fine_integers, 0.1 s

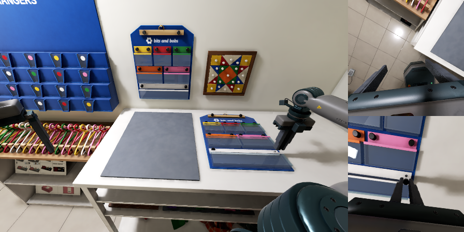R 228 -740 857, 0 0 -100, -61 -80 0, 18. L 608 156 1018, 0 0 -100, 0 -100 0, 128. Base. Head -35 33. Camera 126 -53 1343, 69 -48 -55, -57 -82 0
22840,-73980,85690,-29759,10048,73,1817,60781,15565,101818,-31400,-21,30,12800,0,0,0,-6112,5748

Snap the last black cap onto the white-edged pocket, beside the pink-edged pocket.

23009,-74124,85058,-29755,10046,76,1,60761,15546,101837,-31401,-21,52,12800,-7,2,-2,-6091,5763
